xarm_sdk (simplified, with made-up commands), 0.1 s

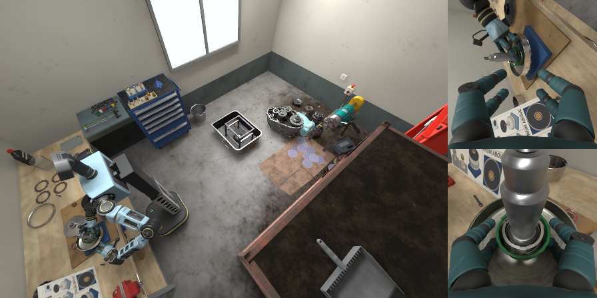R 422 89 983, 62 54 -57, 66 -75 1, 84, tips 19 -50 131, 19 50 131, -19 50 131, -19 -50 131. L 312 272 1060, 47 -74 -48, -28 39 -88, 48, tips 19 32 131, 19 -32 131, -19 -32 131, -19 32 131. Base. Camera -369 864 2365, -30 -45 -84, -79 62 -5
right.set_servo_cartesian([422.3, 88.5, 983.3, 178.8, -54.9, 42.6])
right.set_gripper_position(640)
right.move_thumb(18.7, -50.1, 131.1)
right.move_index(18.6, 50.3, 131.4)
right.move_middle(-18.6, 49.6, 131.3)
right.move_ring(-18.6, -49.9, 131.2)
left.set_servo_cartesian([312.1, 272.0, 1060.3, -118.6, -1.6, -146.9])
left.set_gripper_position(362)
left.move_thumb(19.0, 31.9, 131.2)
left.move_index(18.6, -31.9, 130.9)
left.move_middle(-18.6, -31.6, 130.7)
left.move_ring(-18.6, 32.2, 131.3)
base.move(0.0, 0.0, 0.0)

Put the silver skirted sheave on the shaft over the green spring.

right.set_servo_cartesian([418.1, 84.5, 990.8, 178.8, -54.9, 42.6])
right.set_gripper_position(714)
right.move_thumb(18.7, -54.9, 131.1)
right.move_index(18.6, 55.2, 131.4)
right.move_middle(-18.6, 55.4, 131.3)
right.move_ring(-18.6, -55.7, 131.3)
left.set_servo_cartesian([312.2, 271.9, 1060.3, -118.6, -1.6, -146.9])
left.set_gripper_position(359)
left.move_thumb(18.9, 32.6, 130.7)
left.move_index(18.6, -31.4, 130.5)
left.move_middle(-18.6, -31.9, 130.8)
left.move_ring(-18.6, 32.7, 130.8)
base.move(0.1, 0.0, 0.0)
